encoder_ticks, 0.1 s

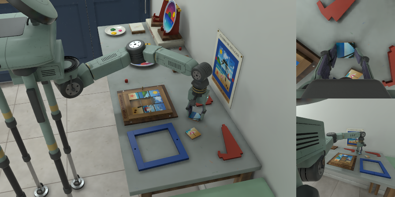R joints -21 100 88 77 81 94 75, 797 -186 23, 0 0 -100, 75 -66 0, 51. Torso joints 590. Base. Camera 360 -1109 959, 16 75 -64, 98 -22 0
1811,3190,3048,2920,2964,3123,2902,51,590,0,0,2048

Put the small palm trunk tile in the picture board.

1811,3196,3044,2919,2960,3127,2902,42,590,0,0,2048
